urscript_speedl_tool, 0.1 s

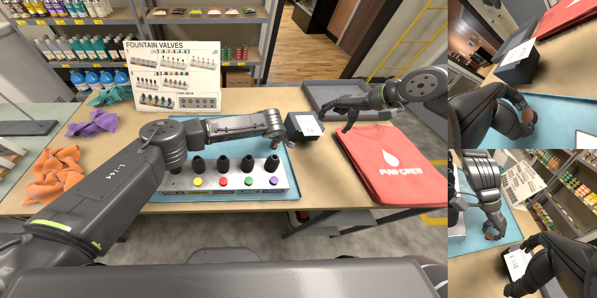R 346 353 368, 0 100 0, -58 0 82, 65, tips 12 0 104, 20 78 106, 6 78 105, -8 34 56, -18 33 50. L 205 500 401, 0 100 -1, -63 -1 -78, 29, tips 13 -20 104, 20 -61 105, 5 -62 104, -8 -34 55, -18 -33 49. Base. Head -1 53. Camera 528, 0 80 60, 100 0 0

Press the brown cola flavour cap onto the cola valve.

speedl(in_tool([0.000, 0.000, 0.000, 0.00, 0.00, 0.00]), a=5) # right
rq_move(46) # right
set_thumb([0.000, 0.000, 0.000]) # right
set_index([0.000, 0.000, 0.000]) # right
set_middle([0.000, 0.000, 0.000]) # right
set_ring([0.000, 0.000, 0.000]) # right
set_little([0.000, 0.000, 0.000]) # right
speedl(in_tool([0.001, 0.003, 0.009, 0.00, 0.00, 0.00]), a=5) # left
rq_move(142) # left
set_thumb([0.000, 0.000, 0.000]) # left
set_index([0.000, 0.000, 0.000]) # left
set_middle([0.000, 0.000, 0.000]) # left
set_ring([0.000, 0.000, 0.000]) # left
set_little([0.000, 0.000, 0.000]) # left
set_base([0.000, 0.000, 0.00])
set_head([0.00, 0.00])
